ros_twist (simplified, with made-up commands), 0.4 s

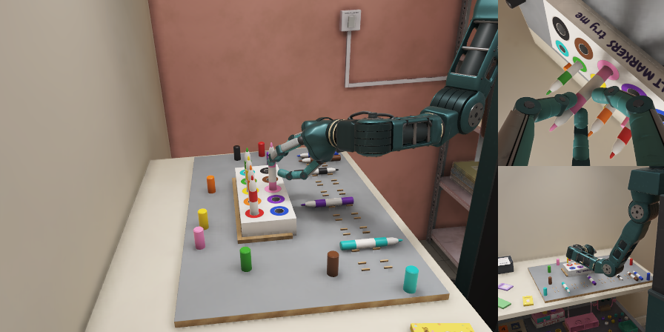R 592 -115 129, 60 -58 -55, 48 81 -34, 20, tips 0 -15 151, 21 12 153, -14 8 154. Camera 947 638 498, -32 -85 -41, -93 38 -6

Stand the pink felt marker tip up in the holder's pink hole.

twist: {linear: {x: 0.000, y: 0.000, z: -0.054}, angular: {x: 0.00, y: 0.00, z: 0.00}}
gripper: {position: 0.022}
thumb: {thumb_x: 0.000, thumb_y: -0.027, thumb_z: 0.012}
index: {index_x: 0.002, index_y: 0.003, index_z: 0.000}
middle: {middle_x: -0.035, middle_y: 0.020, middle_z: 0.017}
